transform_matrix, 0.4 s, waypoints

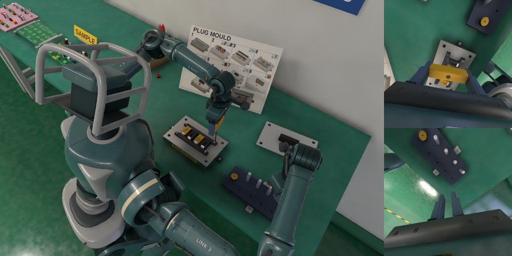R 381 -401 182, -1 0 -100, 97 -24 -1, 16. L 403 -65 157, -1 -1 -100, -91 -42 1, 75. Base. Camera -48 -517 944, 37 49 -79, 82 -57 2
right matrix: 0.242 0.970 -0.008 0.381 0.970 -0.242 -0.004 -0.401 -0.006 -0.007 -1.000 0.182; gripper: 0.016
left matrix: 0.417 -0.909 -0.006 0.403 -0.909 -0.417 -0.005 -0.065 0.002 0.007 -1.000 0.157; gripper: 0.075
base: 0.000 0.000 0.000

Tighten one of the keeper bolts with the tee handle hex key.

left matrix: 0.951 -0.309 -0.007 0.401 -0.309 -0.951 -0.008 -0.066 -0.004 0.009 -1.000 0.156; gripper: 0.066
